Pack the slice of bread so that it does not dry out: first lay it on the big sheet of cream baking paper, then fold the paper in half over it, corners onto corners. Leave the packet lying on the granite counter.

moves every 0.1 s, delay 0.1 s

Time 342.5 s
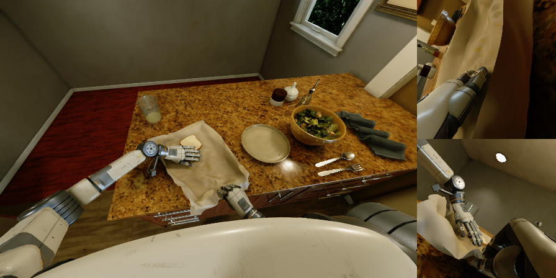C553 R513659296450569553463428559000t514542626i519554627m503549626r487547622l472549609e581612192 L462676346508595529401510497030t556396574i527357597m504346602r482355597l460377585e392610268 E491553

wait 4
Li501504505
hold
R500497502498500499500
R498488505494499498500
R496478509490498497500
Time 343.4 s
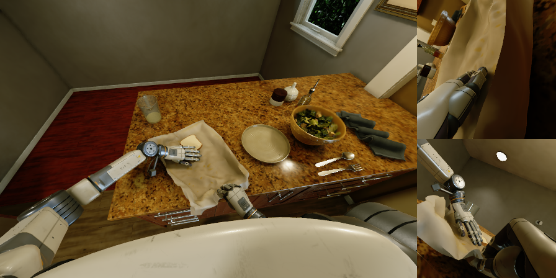C553 R513657297451572550462431561000t514542626i519554627m503549626r487547622l472549609e587612195 L462676346508595529401510497030t556396574i527357597m504346602r482355597l460377585e393610269 E491553

R496473511488498496500
R495472511486498495500 Li501504504
R494473512485498494500
R494476513484498494500
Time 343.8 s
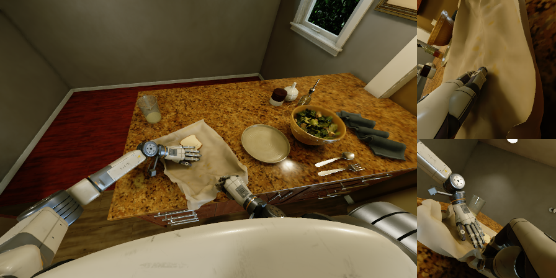C553 R510646301455583534456447572000t514542626i519554627m503549626r487547622l472549609e612610224 L462676346508595529401510497030t556396574i527357597m504346602r482355597l460377585e392610268 E491553

R494478514483498494500
R493480515483498494500
R492482516483498494500
R490482516483498494500 Li500504504
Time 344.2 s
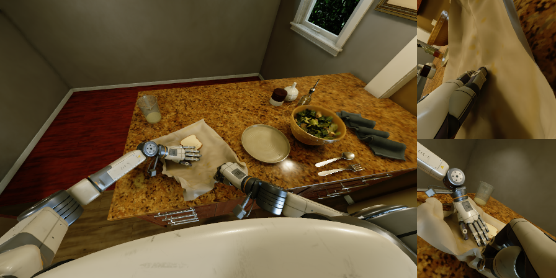C553 R508638306462592511450470581000t514542626i519554627m503549626r487547622l472549609e617609253 L462676346508595529401510497030t556396574i527357597m504346602r482355597l460377585e392610268 E491553

R489480517483499494500
R489480518483499494500
R488481519484499494500
R487482520486499494500
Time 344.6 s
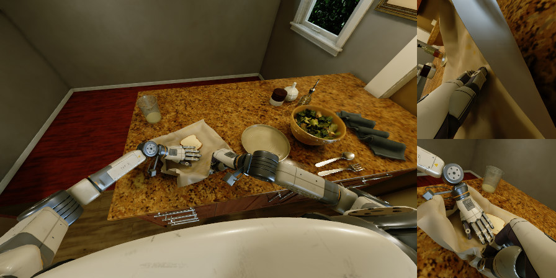C553 R503630312470595488447494585000t514542626i519554627m503549626r487547622l472549609e607612276 L462676346508595529400510497030t556396574i526357597m504346602r482355597l460377585e392610268 E491553

R487483521488500494500 Li501503504
R487484522490500494500e470495542
R486485522492500494500
R486486522495499495500 Li501504504
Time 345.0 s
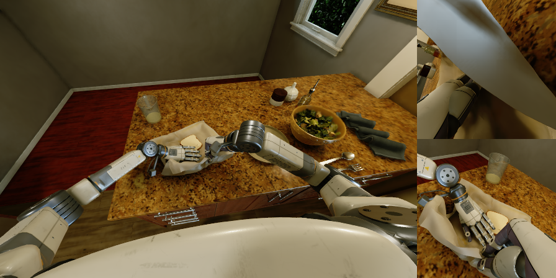C553 R498623321479594473447512584000t514542626i519554627m503549626r487547622l472549609e594611294 L462676346508595529400510497030t556396574i527356597m504346602r482355597l460377585e392610268 E491553

R486488521497499495500
R486489521498500495500
R487489520498500496500
R489491517498500496500
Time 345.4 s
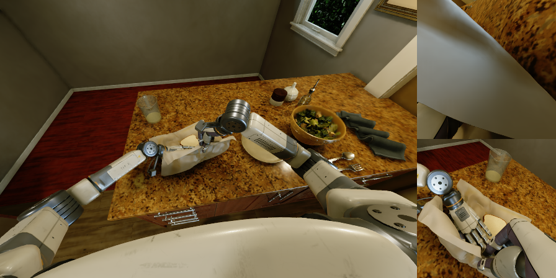C553 R492618329485594469448519583000t514542626i519554627m503549626r487547622l472549609e583608304 L462676346508595529401510497030t556396574i527357597m504346602r482355597l460377585e392610268 E491553

R494495510 Lt500500501
R498498503
hold
hold
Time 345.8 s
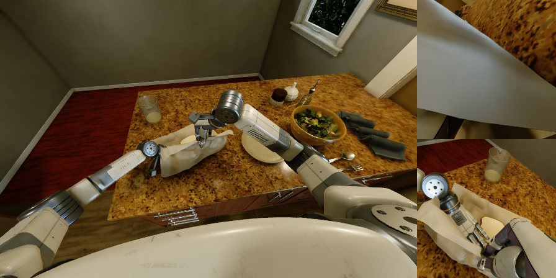C553 R491617332488594468448521583000t514542626i519554627m503549626r487547622l472549609e580607307 L462676346508595529401510497029t555396574i527357597m504346602r482355597l460377585e392610268 E491553

Lt501501500
hold
hold
hold
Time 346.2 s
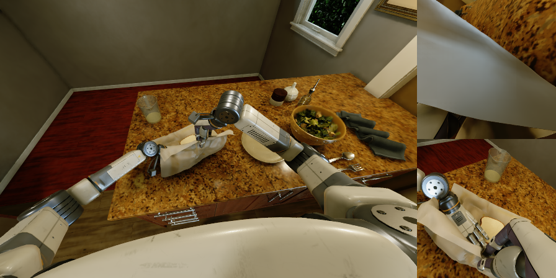C553 R491617332487594468448521583000t514542626i519554627m503549626r487547622l472549609e580607307 L462676346508595529401510497030t555396574i527357597m504346602r482355597l460377585e393610268 E491553

hold
R498500503 L492494500500499501500
R497499505500500499500 L484486499499498500500
R495499506500499498500 L479479499499497498500i500502502
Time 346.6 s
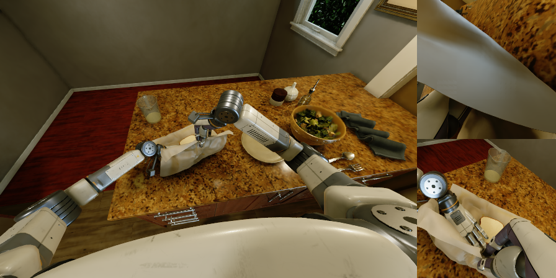C553 R490617333488594468448521583000t514542626i519554627m503549626r487547622l472549609e579606307 L458674346508596528401510496029t556397574i527360600m504346602r482355597l460377585e390608267 E491553

R495499505 L478478498499497498500i499498498
R496499505501500498500 L476480494498497498500t500499500i499497497
R497499505 L473482491498496498500
R497499506500500499500 L467484485497494498500
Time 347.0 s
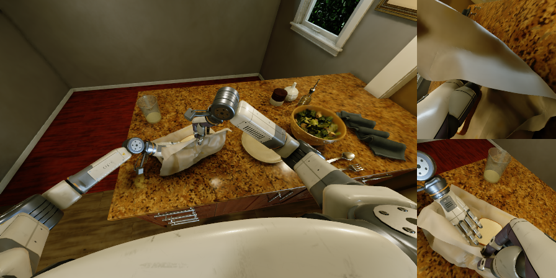C553 R489616335490595469448522583000t514542626i519554627m503549626r487547622l472549609e577605310 L448665343510596527401513490030t556396574i527357598m504346602r482355597l460377585e382603262 E491553

R496499506500499499500 L460484481497492498500i500499499
R495499505501499498500 L456485478497491498500
R495499506 L455485477497491497500
R491501512500500498500 L457486476497491497500
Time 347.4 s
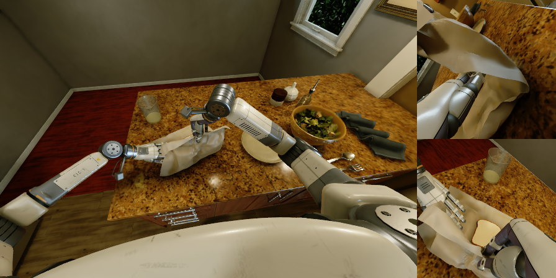C553 R487616338493595469448523582000t514542626i519554627m503549626r487547622l472549609e574604312 L430658334510597524404515477030t556396574i527356597m504346602r482355597l460377585e371595248 E491553

R487502519499500498500 L459486475496491498500
R484503524498500498500 L463489473496491498500
R483504525498500498500 L468492471497491497500
R482506524498500498500 L472494467497491497500
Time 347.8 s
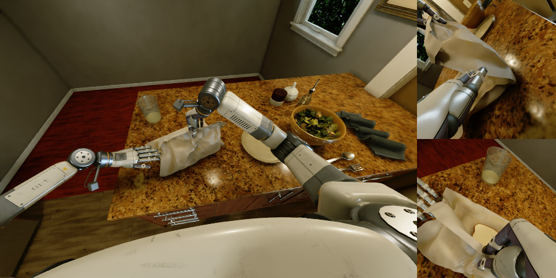C553 R481617347496594467449526582000t514542626i519554627m503549626r487547622l472549609e566601316 L415653322511597521408518464030t556396574i527356597m504346602r482355597l460377585e363583234 E491553

R483508523499500498500 L475495465497490497500
R484510522499500497500 L477496465497490497500
R484511522499500497500 L478497465497491497500
R484513522499500498500 L481498470498492497500
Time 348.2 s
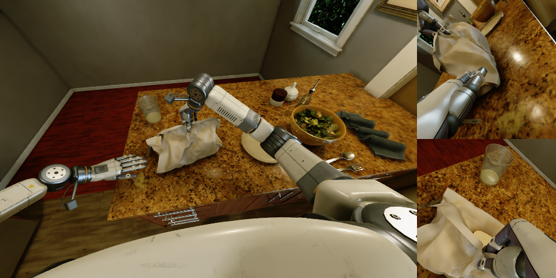C553 R474621356500593464450531581000t514542626i519554627m503549626r487547622l472549609e556597319 L404651308512598518415520450030t556396574i527356597m504346602r482355597l460377585e359567222 E491553

R485513522499499498500 L486499476498494497500
R486513521499499497500 L492499487
R487511518499500498500 L497499496499499500500
R492507511 L500500500
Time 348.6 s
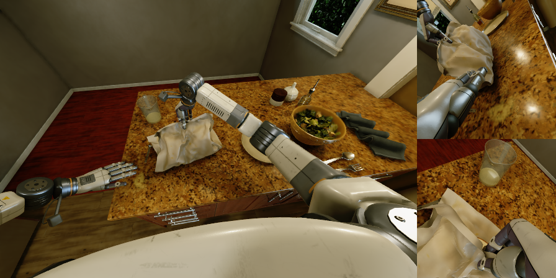C553 R468626365503592462450535579000t514542626i519554627m503549626r487547622l472549609e547594321 L400651301513598517419521445030t556396574i527356597m504346602r482355597l460377585e358559220 E491553

hold
hold
hold
hold
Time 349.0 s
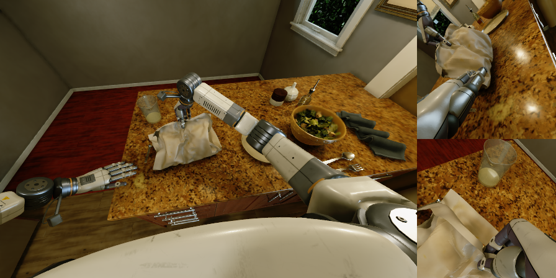C553 R467627366503593462450534580000t514542626i519554627m503549626r487547622l472549609e546593321 L400651301513598517419520445030t556396574i527356597m504346602r482355597l460377585e358559220 E491553

hold
hold
hold
hold
hold
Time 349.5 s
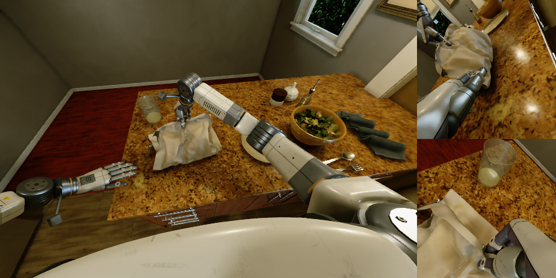C553 R467627366503593462450534580000t514542626i519554627m503549626r487547622l472549609e546593321 L400651301513598517419520445030t556396574i527356597m504346602r482355597l460377585e358559220 E491553

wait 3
R503500501 L501500502 B500500502
R506500502500501500500 L503500504500501500500 B500500505
R509500502500502500500 L505500506500502500500 B500500508
R511500502500502500500 L506500507500502500500 B500500511
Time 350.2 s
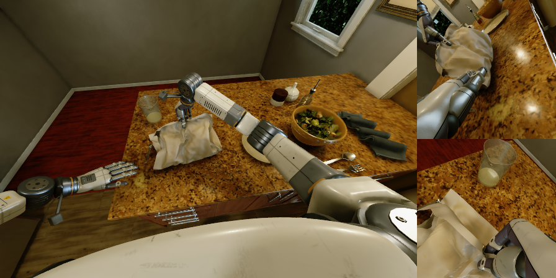C553 R469627366503593462451534580000t514542626i519554627m503549626r487547622l472549609e547594321 L401651302513598517418520446030t556396574i527356597m504346602r482355597l460377585e358561220 E491553

R514500503500503500500 L508500509500502500500 B500500513
R516500503500503500500 L509500511500503500500 B500500516
R518500504500504500500 L510500512500504499500 B500500518
R520500503500504500500 L511500513500504500500 B500500519
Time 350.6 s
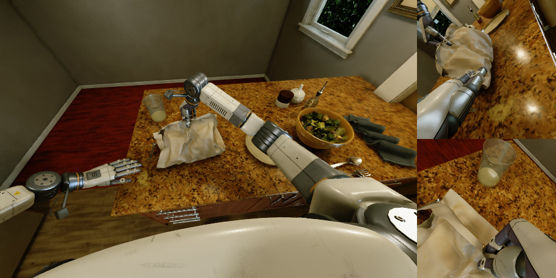C553 R475627367501593462454534582000t514542626i519554627m503549626r487547622l472549609e552595321 L405651306514598516416521449030t556396574i527356597m504346602r482355597l460377585e359567221 E491553

R522500503500504500500 L513500514500504500500 B500500521
R523500503500504500500 L514500514500504500500 B500500522
R524500503500505500500 L515500515500505500500 B500500523
R524500502500505500500 L515500514500505500500 B500500523
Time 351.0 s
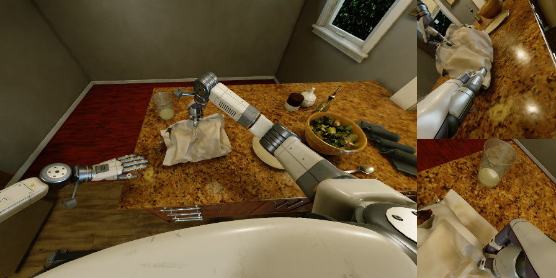C553 R485627369499593462460534585000t514542626i519554627m503549626r487547622l472549609e560597320 L410651312515598515413521455030t556396574i527356597m504346602r482355597l460377585e360575226 E491553

R524500502500504500500e520501497 L515500514500505500500 B500500523
R523500502500504500500e520499497 L514500513500504500500 B500500522
R522501502500504499500 L514500513500504500500 B500500521
R521501501500504500500 L514500512500504500500 B500500520
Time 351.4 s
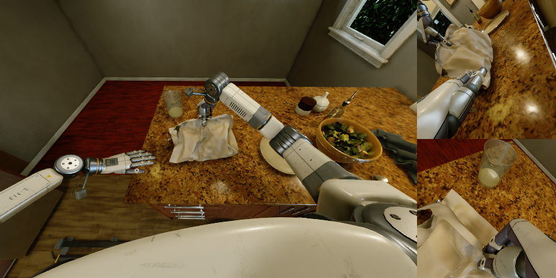C553 R494627370496593463465534587000t514542626i519554627m503549626r487547622l472549609e568597318 L417651318516598514410521461030t556396574i527356597m504346602r482355597l460377585e362582232 E491553

R520500500499504500500 L513500511500504500500 B500500518
R518500500499504500500 L511500509500503500500 B500500517
R515500500500503500500 L510500508500503500500 B500500514
R512500499500502500500 L508500506 B500500512
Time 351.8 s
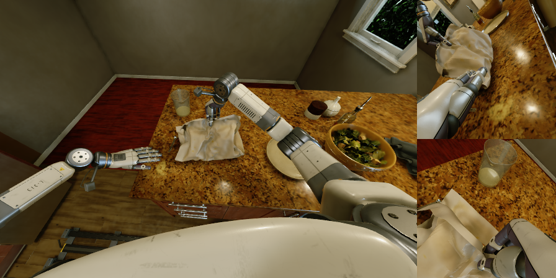C553 R502627370494592462470535589000t514542626i519554627m503549626r487547622l472549609e574598316 L422651322517598513408521466030t556396574i527356597m504346602r482355597l460377585e365587237 E491553

R510500500 L507500505500502500500 B500500509
R506500500500501500500 L505500503 B500500506
R503500500 B500500503
hold
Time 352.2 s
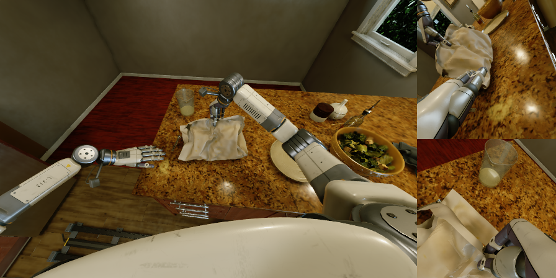C553 R506627370493593463472534590000t514542626i519554627m503549626r487547622l472549609e577598315 L425651324517598513408521468030t556396574i527356597m504346602r482355597l460377585e366588240 E491553

hold
hold
hold
hold
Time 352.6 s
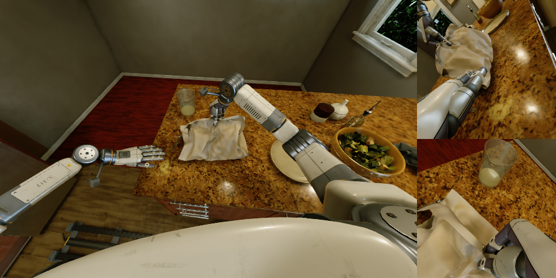C553 R506627370493593463472534590000t514542626i519554627m503549626r487547622l472549609e577598315 L425651324517598513408521468030t556396574i527356597m504346602r482355597l460377585e366588240 E491553

hold
hold
R498506507500502500500
R497513514499504499500
R496517517499505499500
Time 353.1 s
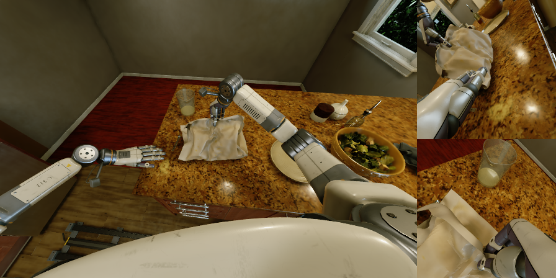C553 R505629372493592462475535590000t514542626i519554627m503549626r487547622l472549609e575598315 L425651324517598513408521468030t556396574i527356597m504346602r482355597l460377585e365588240 E491553

R495517518499505499500
R495517517499505499500
R496517516499505499500
R497517514500504499500
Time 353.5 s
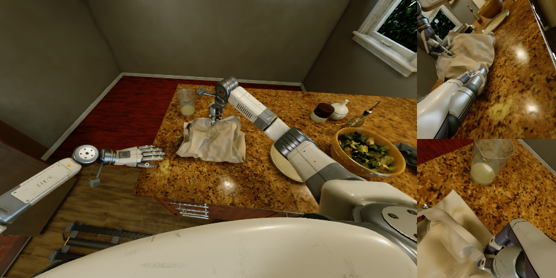C553 R504637379491592461482537591000t514542626i519554627m503549626r487547622l472549609e569598317 L425651324517598513408521468030t556396574i527356597m504346602r482355597l460377585e366588240 E491553

R497517513500504499500
R497516512500503499500
R497516512500503499500
R497517511501503500500
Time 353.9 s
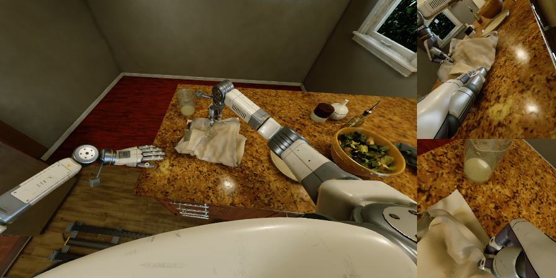C553 R502644385491591460487538591000t514542626i519554627m503549626r487547622l472549609e563598318 L425651324517598513408521468030t556396574i527356597m504346602r482355597l460377585e365588240 E491553

R498517510501503500500
R498516509501502499500
R498514508500502499500
R499509505
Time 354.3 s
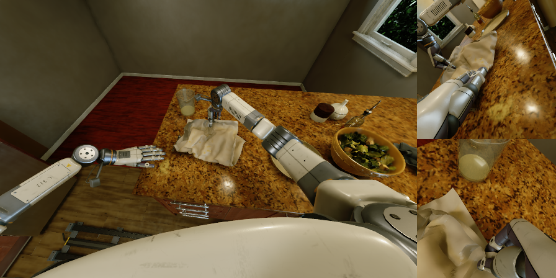C553 R501651389490592461490538592000t514542626i519554627m503549626r487547622l472549609e559598318 L425651324517598513408521468030t556396574i527356597m504346602r482355597l460377585e365588240 E491553

hold
R500500500501500500500
hold
hold
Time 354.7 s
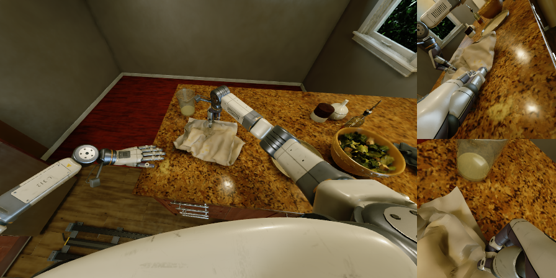C553 R501652389490592462490537592000t514542626i519554627m503549626r487547622l472549609e558598318 L425651324517598513408521468030t556396574i527356597m504346602r482355597l460377585e365588240 E491553

hold
hold
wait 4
R502493498 L513500495499500500500
R503486496500501500500 L527500489498499501500
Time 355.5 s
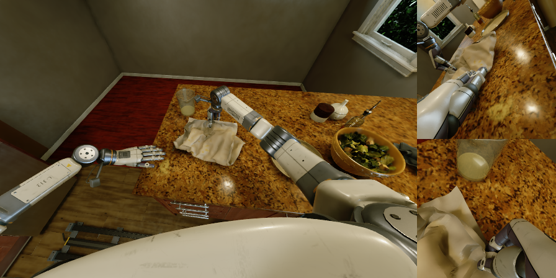C553 R501651389490592462491537592000t514542626i519554627m503549626r487547622l472549609e559598318 L425651324517598513408520468030t556396574i527356597m504346602r482355597l460377585e366588240 E491553

R504483494 L539500484498499501500
R504483493500501500500 L546499481498498501500
R505483493 L549499479498498501500
R504483492500501500500 L549500480497498501500
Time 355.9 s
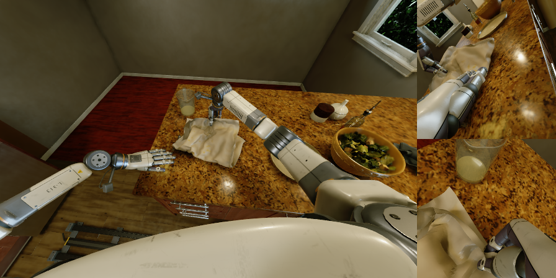C553 R503644387490592462492537593000t514542626i519554627m503549626r487547622l472549609e563598318 L442651317515598510408518465030t556396574i527356597m504346602r482355597l460377585e367590241 E491553

R503484491500501501500 L550501480497498501500
R502485491501501501500 L549502481497497501500
R502484490 L547504483498495502500
R503484490501501501500e512497499 L545507485498493502500e531543500
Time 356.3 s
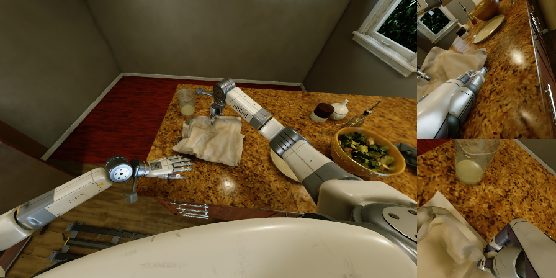C553 R504637383488592464493536593000t514542626i519554627m503549626r487547622l472549609e568598317 L463652308513599506409514461030t556396574i527356597m504346602r482355597l460377585e373600246 E491553

R502484490501501501500 L543510488498491502500e543554489
R502486491501501501500 L543513490498489503500e556560479
R501491494 L542513491499488503500e568558470
L540514492499488503500e574550465
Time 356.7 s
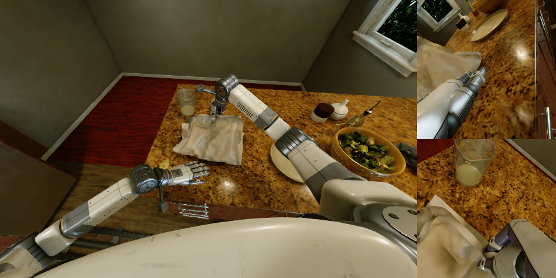C553 R505631379486593465494534594000t514542626i519554627m503549626r487547622l472549609e572598317 L482656303509600505415510448030t556396574i527356597m504346602r482355597l460377585e396624238 E491553

L535516494498490503500e568536469
L530518497499492503500e556523477
L522521501e540513484
L515522504500498501500
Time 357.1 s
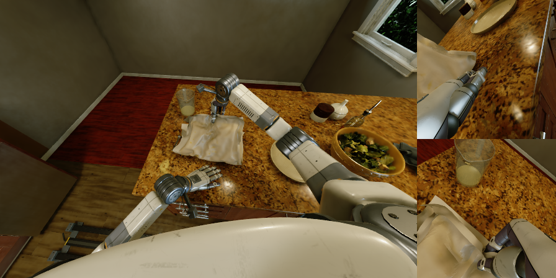C553 R505631379486593465494534594000t514542626i519554627m503549626r487547622l472549609e571598317 L495663301505600503423506437030t556396574i527356597m504346602r482355597l460377585e420635227 E491553

L509522506
L507520506e501500506
L504512504e496499507
L501504502
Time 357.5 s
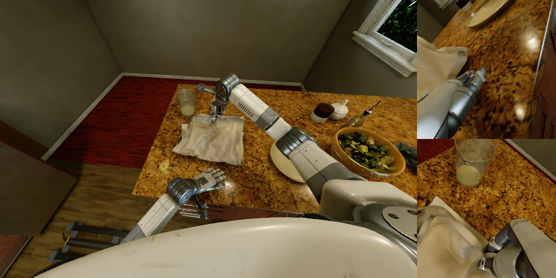C553 R505631379486593465494534594000t514542626i519554627m503549626r487547622l472549609e572598317 L500672303504600503423505436030t556396574i527356597m504346602r482355597l460377585e423636229 E491553

hold
hold
hold
hold
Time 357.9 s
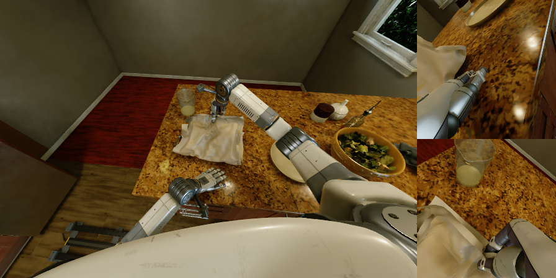C553 R505631379486593465494534594000t514542626i519554627m503549626r487547622l472549609e572598317 L500672303504600503423505436030t556396574i527356597m504346602r482355597l460377585e422636229 E491553

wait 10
L500494503502506499500e498500505
L501488506503513499500e492498514
L500485509504517498500
L500485510504517498500
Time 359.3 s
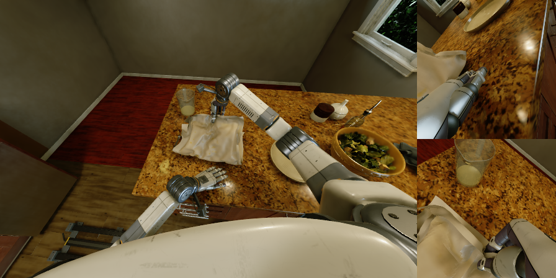C553 R505631379486593465494534594000t514542626i519554627m503549626r487547622l472549609e572597317 L500669305506600506416508446030t556396574i527356597m504346602r482355597l460377585e419635234 E491553

L500485511504517498500
L503485511504518497500
L505487514505518497500
L507489517505517497500
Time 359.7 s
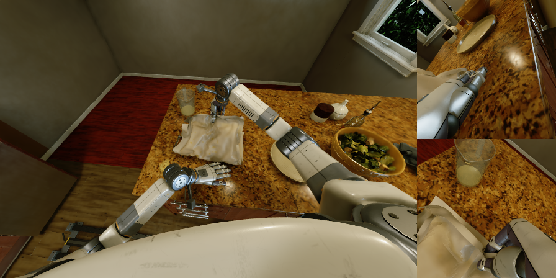C553 R505631379486593465494534594000t514542626i519554627m503549626r487547622l472549609e572598317 L501663310511599510406514470030t556396574i527356597m504346602r482355597l460377585e414631246 E491553

L511491521505517496500
L514492524506517496500
L514494526506516495500
L515495526506516495500
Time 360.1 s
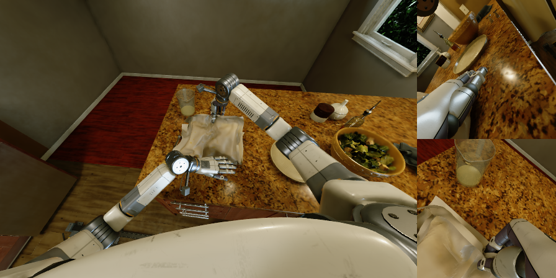C553 R505631379486593465494534594000t514542626i519554627m503549626r487547622l472549609e572598317 L506659319520597515402520496030t556396574i527356597m504346602r482355597l460377585e416628259 E491553

L515499527506515495500
L515504526505513495500
L513511524503510495500
L510516520502507496500
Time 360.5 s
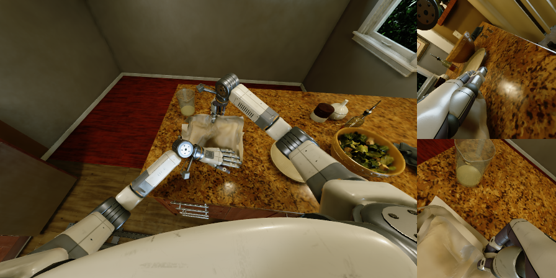C553 R505631379486593465494534594000t514542626i519554627m503549626r487547622l472549609e572598317 L513659331530594516406527518030t556396574i527356597m504346602r482355597l460377585e424625271 E491553

L506517513501504497500
L503516507499502499500
L501515502498501500500
L501515499497500500500
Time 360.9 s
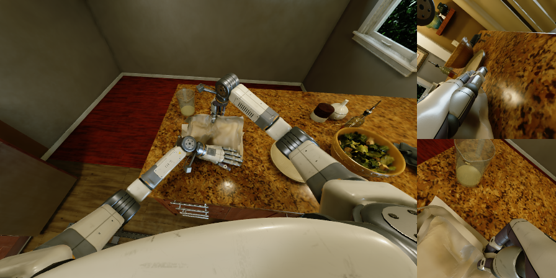C553 R505631379486593465494534594000t514542626i519554627m503549626r487547622l472549609e572598317 L515666336534593514408530524030t556396574i527356597m504346602r482355597l460377585e429624274 E491553

L500516498497499499500
L500515499497499499500
L500509500
hold
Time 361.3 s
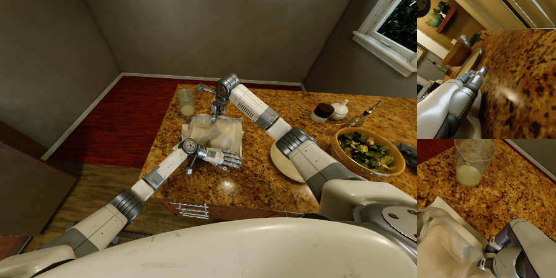C553 R505631379486593465494534594000t514542626i519554627m503549626r487547622l472549609e572598317 L516672335535593511408532522030t556396574i527356597m504346602r482355597l460377585e431625273 E491553

hold
hold
hold
hold
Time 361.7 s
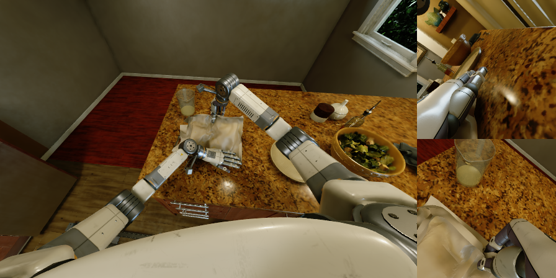C553 R505631379486593465494534594000t514542626i519554627m503549626r487547622l472549609e572598317 L516673335535593511408532522030t556396574i527356597m504346602r482355597l460377585e431625273 E491553

hold
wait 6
R500504502 L500506499497499500500
R501507504500500499500 L500511498495498500500
R501509506 L500513497494498500500
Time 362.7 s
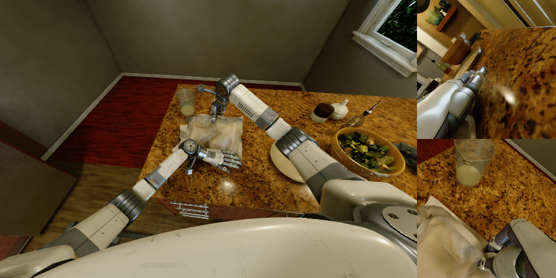C553 R505632380487593465494534594000t514542626i519554627m503549626r487547622l472549609e571598317 L516675335535593508408533519030t556396574i527356597m504346602r482355597l460377585e432625273 E491553

R500508506 L500513498494499500500
R500508506499501500500 L500513498494499500500
R500508505 L500511498495498500500
R500508505 L500510498496499500500
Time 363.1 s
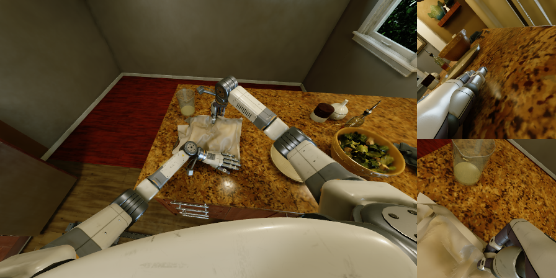C553 R505636382487592464495535593000t514542626i519554627m503549626r487547622l472549609e569598317 L516680333535594501407535514030t556396574i527356597m504346602r482355597l460377585e434625274 E491553

R500509505500500499500 L500510499496499500500
R501509506 L500510499496500500500r500501501
R501507506 L500509499497500500500l500501501
R500505503 L500506499498500500500
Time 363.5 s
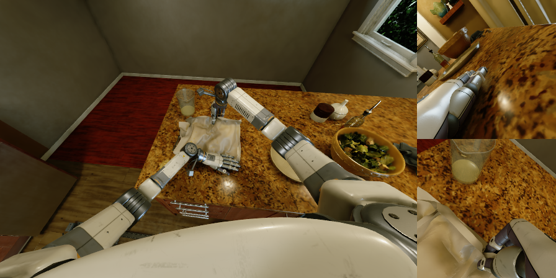C553 R506639384488593464495536593000t514542626i519554627m503549626r487547622l472549609e568598317 L516683333536593496408536512030t556396574i527356597m504346602r482355597l460376584e437625275 E491553

R499502501
Lm500499498l500502502
hold
Lm500501500l501502502
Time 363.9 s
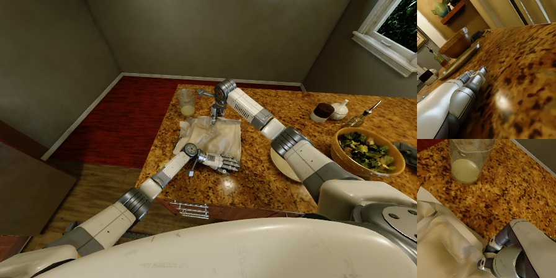C553 R505640385488593464495535593000t514542626i519554627m503549626r487547622l472549609e568598317 L516684333536593496408537512030t556396574i527356597m504346601r482355597l460377584e437625275 E491553

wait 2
Lr501501501
Ll500502502
hold
Lr501501502
hold
Lr500502502
